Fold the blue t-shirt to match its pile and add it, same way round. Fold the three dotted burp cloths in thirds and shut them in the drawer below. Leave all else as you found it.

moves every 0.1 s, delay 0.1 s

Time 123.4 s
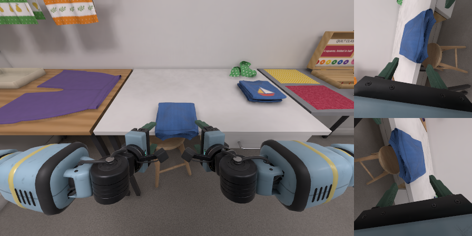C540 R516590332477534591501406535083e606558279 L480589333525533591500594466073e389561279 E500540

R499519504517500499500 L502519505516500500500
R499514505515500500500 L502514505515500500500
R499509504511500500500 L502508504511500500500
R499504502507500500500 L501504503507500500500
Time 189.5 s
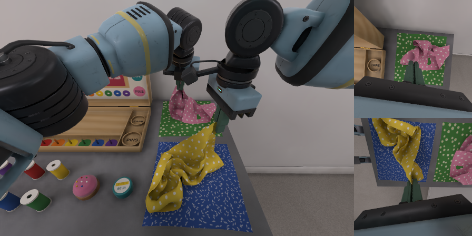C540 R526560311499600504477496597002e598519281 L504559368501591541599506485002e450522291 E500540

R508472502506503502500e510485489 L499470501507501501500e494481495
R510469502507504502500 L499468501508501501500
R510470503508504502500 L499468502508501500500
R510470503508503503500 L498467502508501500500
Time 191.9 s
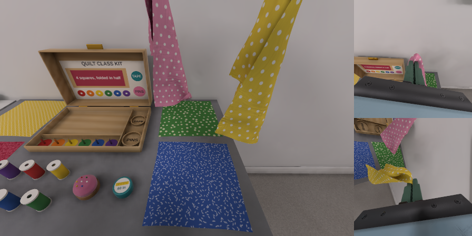C540 R549481326484568572501428569002e608499263 L483481358502549587598515490002e425498281 E500540

R500492502503500500500 L496493496
R500496501
hold
L500500500
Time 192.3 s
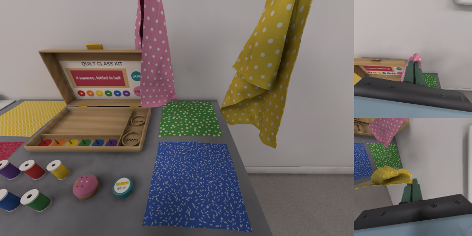C540 R549479326484566573500426567002e607498263 L482480357502547588598515490002e424498281 E500540

hold
hold
hold
hold
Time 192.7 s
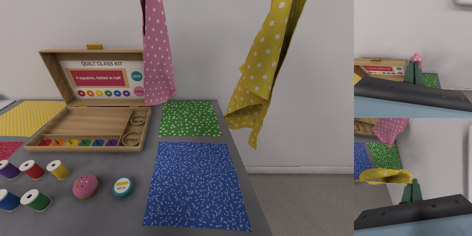C540 R549479326484566573501426567002e607498263 L482480357502547588598515490002e424498281 E500540

hold
hold
hold
hold
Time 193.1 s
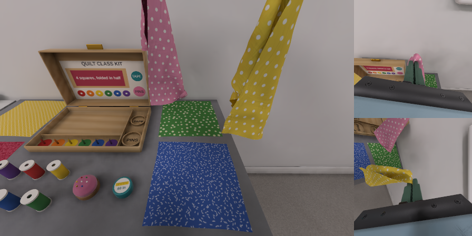C540 R549479326484566573501426567002e607498263 L482480357502547588598515490002e424498281 E500540

hold
hold
hold
hold
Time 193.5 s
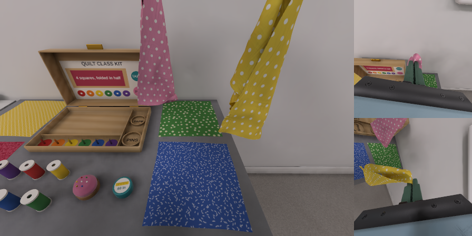C540 R549479326484566573501426567002e607498263 L482480357502547588598515490002e424498281 E500540

hold
hold
hold
hold
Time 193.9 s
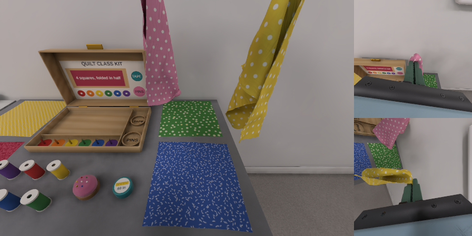C540 R549479326484566573501426567002e607498263 L482480357502547588598515490002e424498281 E500540

hold
hold
hold
hold
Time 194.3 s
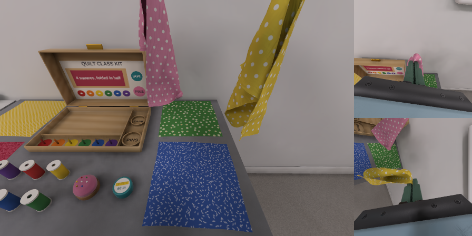C540 R549479326484566573501426567002e607498263 L482480357502547588598515490002e424498281 E500540

hold
hold
hold
hold
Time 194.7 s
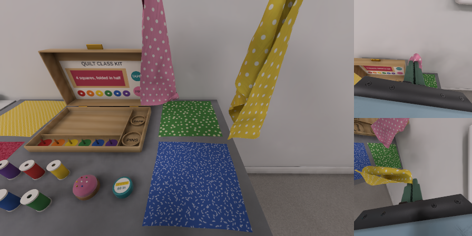C540 R549479326484566573501426567002e607498263 L482480357502547588598515490002e424498281 E500540

hold
hold
hold
hold
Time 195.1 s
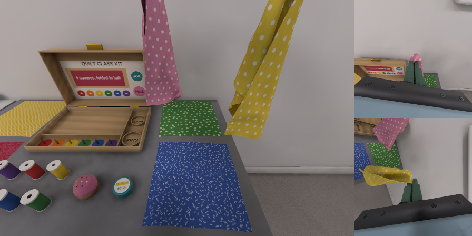C540 R549479326484566573501426567002e607498263 L482480357502547588598515490002e424498281 E500540

hold
hold
hold
hold
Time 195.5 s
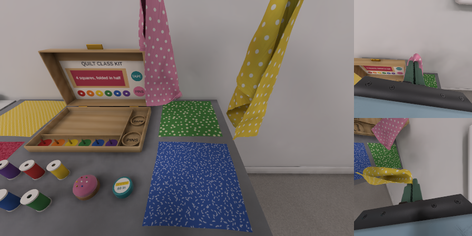C540 R549479326484566573501426567002e607498263 L482480357502547588598515490002e424498281 E500540

hold
hold
hold
hold
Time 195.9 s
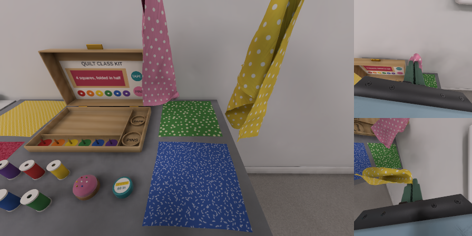C540 R549479326484566573501426567002e607498263 L482480357502547588598515490002e424498281 E500540

hold
hold
hold
hold
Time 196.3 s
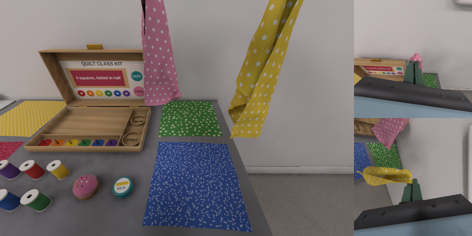C540 R549479326484566573501426567002e607498263 L482480357502547588598515490002e424498281 E500540

hold
hold
B498500500
B492501500
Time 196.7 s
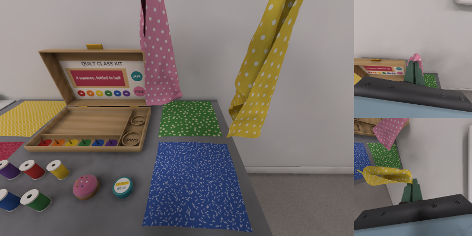C540 R549479326484566573501426567002e607498263 L482480357502547588598515490002e424498281 E500540

B482504500
B471506500
B460508500
B452510500
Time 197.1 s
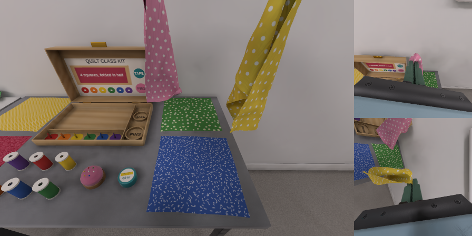C540 R549479326484566573501426567002e607498263 L482480357502548588598515490002e424498281 E500540

B445511500
B440512500
B437512500
B437512500
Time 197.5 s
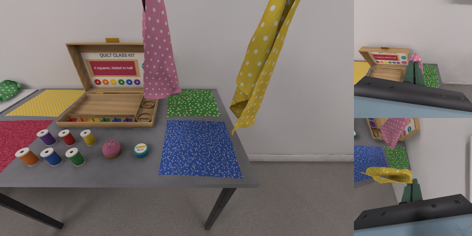C540 R549479326484566573500426567002e607498263 L482480357502547588598515490002e424498281 E500540

B438512500
B441512499
B447511499
B454509500
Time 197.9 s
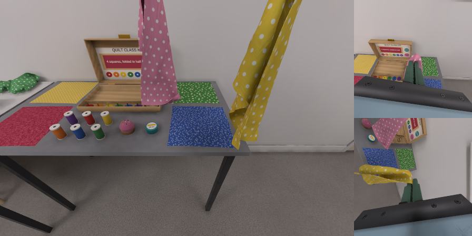C540 R549479326484566573500426567002e607499264 L482479357502547588598515490002e424498282 E500540

B463507500
B473506500
B483504500
hold
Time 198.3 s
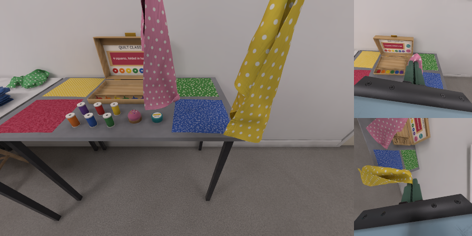C540 R549479326484566573501426567002e607499264 L482479357502547588598515490002e424498282 E500540

hold
B501502500
B500504500
B500506500
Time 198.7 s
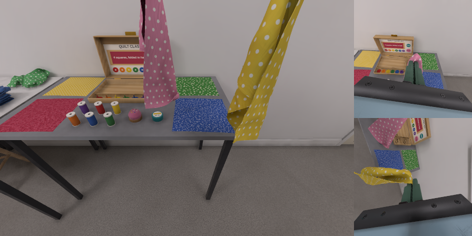C540 R549480326484566573501426567002e607498263 L482480357502548588598515490002e424498281 E500540

B500507500
B499508500
B499509500
B500511500
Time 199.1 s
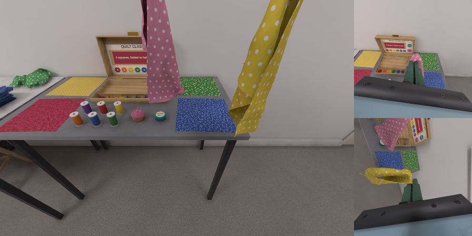C540 R549479326484566573501426567002e607498263 L482480357502547588598515490002e424498281 E500540

B500513500
B500514500
B500516500
B500517500
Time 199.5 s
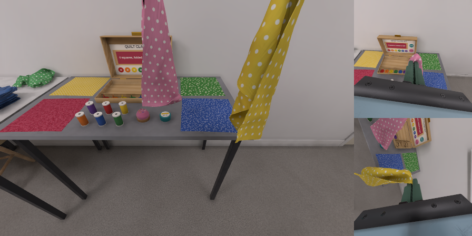C540 R549479326484566573501426567002e607498263 L482480357502547588598515490002e424498281 E500540

B500518500
B500519500
B500521500
B500522500
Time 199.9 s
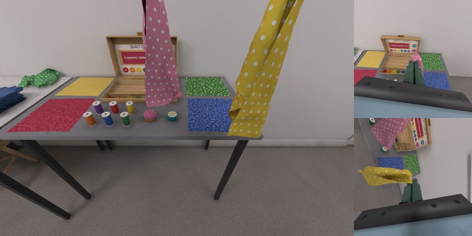C540 R549479326484566573501426567002e607498263 L482480357502547588598515490002e424498281 E500540

B500523499
L500500500 B500524499
B500526500
B500527500
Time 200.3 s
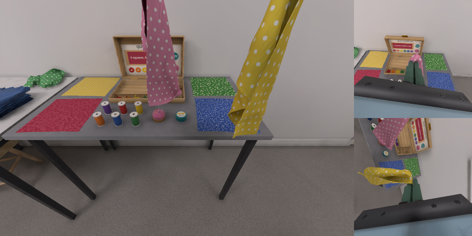C540 R549479326484566573501426567002e607498263 L482480357502547588598515490002e424498281 E500540

B500528500
B500529500
B500530500
B500531500
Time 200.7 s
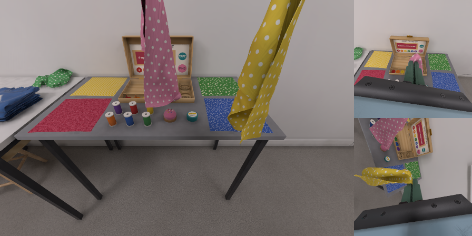C540 R549479326484566573501426567002e607498263 L482480357502547588598515490002e424498281 E500540

B500532500
B500533500
B500534499
B500534499
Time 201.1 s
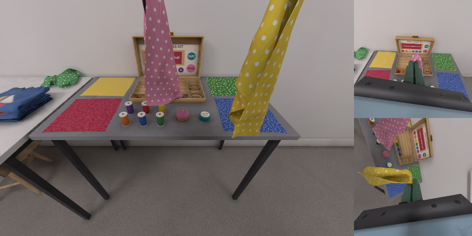C540 R549479326484566573501426567002e607498263 L482480357502547588598515490002e424498281 E500540

B500535500
B500536500
B500537500
B500537500
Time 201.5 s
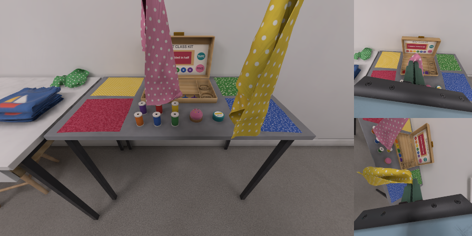C540 R549479326484566573501426567002e607498263 L482480357502547588598515490002e424498281 E500540

B500538500
B500538500
B500539500
B500539499
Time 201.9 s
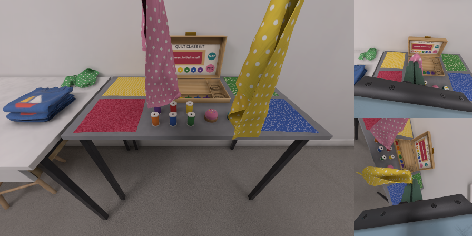C540 R549479326484566573501426567002e607498263 L482480357502547588598515490002e424498281 E500540

B500539499
B500540500
B500540500
B500540500
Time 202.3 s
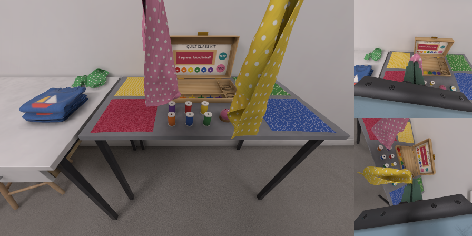C540 R549479326484566573501426567002e609498263 L482480357502547588598515490002e426498281 E500540

B500541500
B500541500
B500540499
B500540499
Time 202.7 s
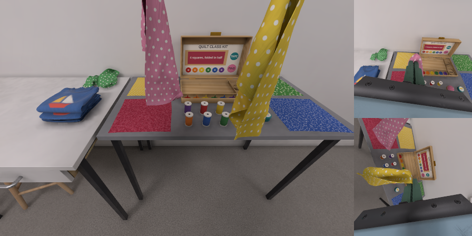C540 R549479326484566573500426567002e610498263 L482480357502547588598515490002e427498281 E500540

B500541500
B500541500
B500540500
B500539500
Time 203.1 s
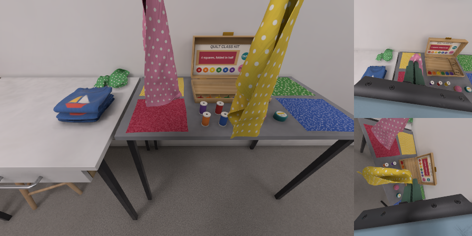C540 R549479326484566573500426567002e607498263 L482480357502547588598515490002e424498281 E500540

B500539500
B500539500
B500539500
B500539499
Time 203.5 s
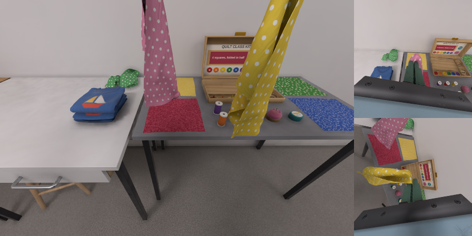C540 R549479326484566573501426567002e607498263 L482480357502547588598515490002e424498281 E500540

B500538499
B500537500
B500536500
B500536500
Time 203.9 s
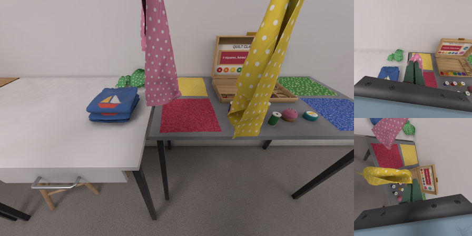C540 R549479326484566573501426567002e607498263 L482480357502547588598515490002e424498281 E500540

B500535500
B500534500
B500534500
B500533500
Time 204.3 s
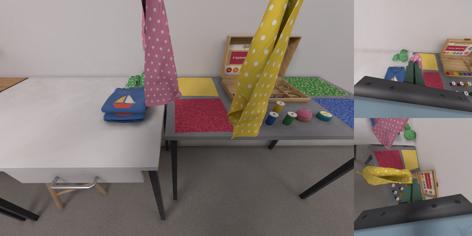C540 R549479326484566573501426567002e607498263 L482480357502547588598515490002e424498281 E500540

B500532499
B500531499
B500530500
B500528500
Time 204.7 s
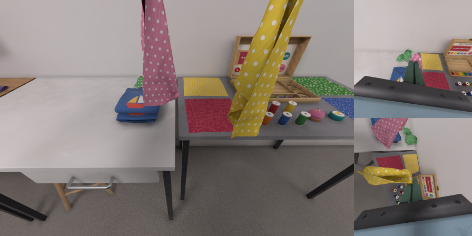C540 R549479326484566573501426567002e607498263 L482480357502547588598515490002e424498281 E500540

B500527500
B500527500
B500526500
B500524500
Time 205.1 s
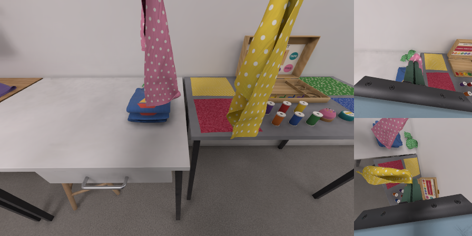C540 R549479326484566573500426567002e607498263 L482480357502547588598515490002e424498281 E500540

B500523500
B500522500
B500520500
B500519500
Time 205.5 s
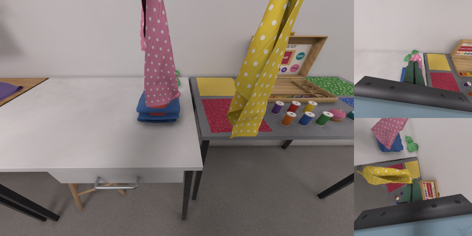C540 R549479326484566573500426567002e607498263 L482480357502547588598515490002e424498281 E500540

B500518500
B500517499
B500515499
B500514500
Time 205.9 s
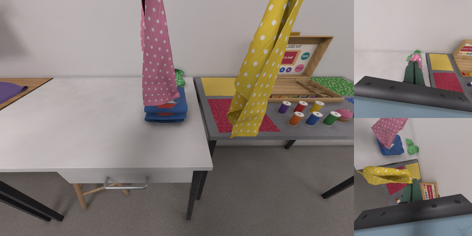C540 R549479326484566573500426567002e607498263 L482480357502547588598515490002e424498281 E500540

B500512500
B500511500
B500509500
B500508500
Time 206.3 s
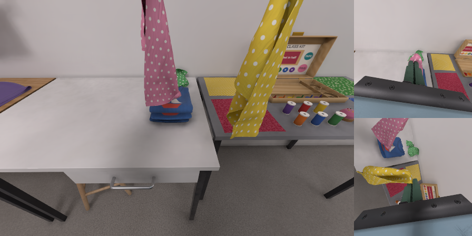C540 R549479326484566573500426567002e607498263 L482480357502547588598515490002e424498281 E500540

B500507500
B500505500
B500503500
B500502500
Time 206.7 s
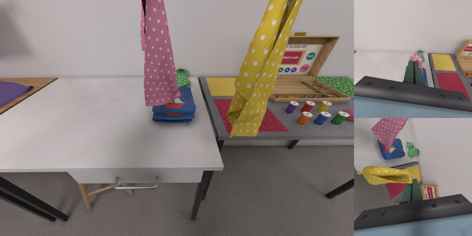C540 R549479326484566573500426567002e607498263 L482480357502547588598515490002e424498281 E500540

hold
hold
hold
hold
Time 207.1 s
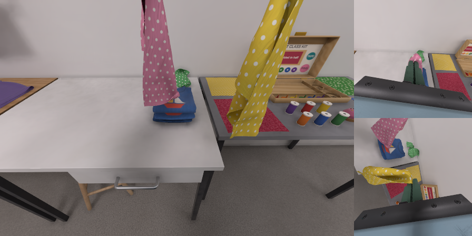C540 R549479326484566573501426567002e607498263 L482480357502547588598515490002e424498281 E500540

hold
hold
hold
hold
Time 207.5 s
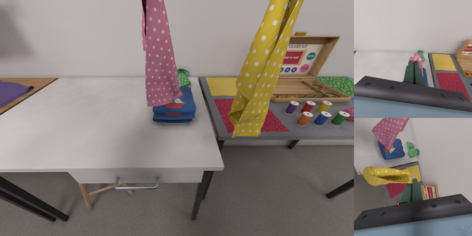C540 R549479326484566573501426567002e607498263 L482480357502547588598515490002e424498281 E500540

hold
hold
hold
hold
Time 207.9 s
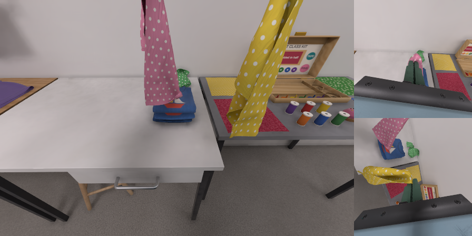C540 R549479326484566573501426567002e607498263 L482480357502547588598515490002e424498281 E500540

hold
hold
hold
hold
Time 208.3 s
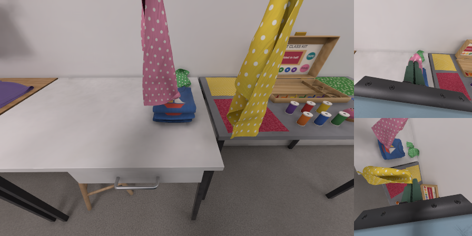C540 R549479326484566573501426567002e607498263 L482480357502547588598515490002e424498281 E500540

hold
hold
hold
hold
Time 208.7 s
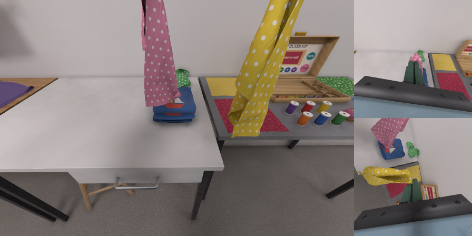C540 R549479326484566573501426567002e607498263 L482480357502547588598515490002e424498281 E500540

hold
hold
hold
hold
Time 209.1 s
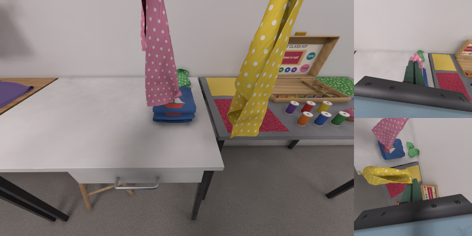C540 R549479326484566573501426567002e607498263 L482480357502547588598515490002e424498281 E500540

hold
hold
hold
hold
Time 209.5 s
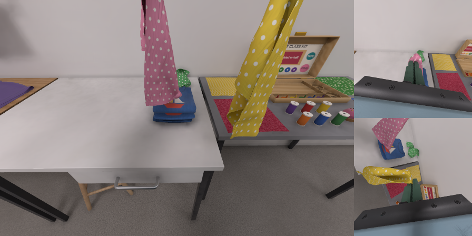C540 R549479326484566573501426567002e607498263 L482480357502547588598515490002e424498281 E500540

hold
hold
hold
hold
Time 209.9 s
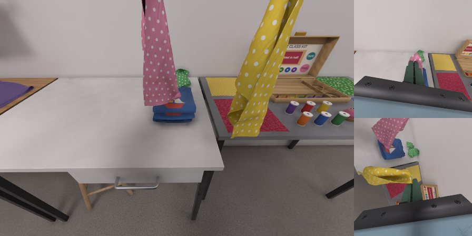C540 R549479326484566573501426567002e607498263 L482480357502547588598515490002e424498281 E500540

hold
L497500500
L494500500
L488500500500499499500
L482500500500499498500
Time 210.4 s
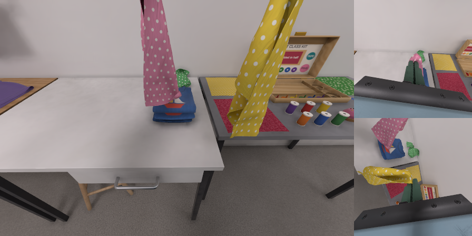C540 R549479326484566573501426567002e607498263 L480480357502547588598515490002e423498281 E500540

L476500500500499498500
L471501501500499498500
L469501501500498498500
L469501501500498498500
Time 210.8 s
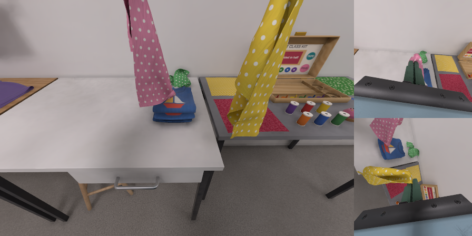C540 R549479326484566573501426567002e607498263 L467480358501547588599511493002e413501280 E500540

L470501502500498498500e478505494
L470501503500499497500e479504494
L470501502500499497500
L470502503500498498500
